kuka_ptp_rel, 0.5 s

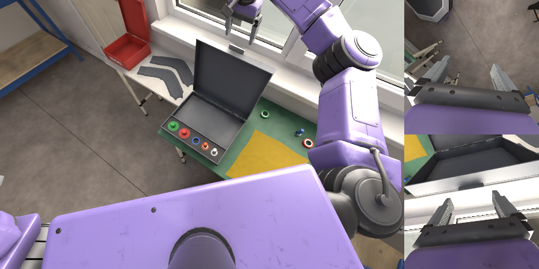R joints 96 32 98 61 37 125 -151, 649 -267 384, 10 -11 -99, 72 69 0, 90. L joints 153 1 -65 118 47 -62 -65, 265 557 347, 0 0 -100, 0 100 0, 94. Torso joints 829. Base. Head -11 66. Camera 108 -11 761, 40 -8 -91, -20 -98 0

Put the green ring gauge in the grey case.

R: PTP_REL {A1 -0.25, A2 7.22, A3 -0.12, A4 9.98, A5 -0.38, A6 0.60, A7 2.15}
R: GRIP(72.0)
L: PTP_REL {A1 0.22, A2 -0.21, A3 -0.14, A4 0.32, A5 -0.04, A6 0.06, A7 -0.17}
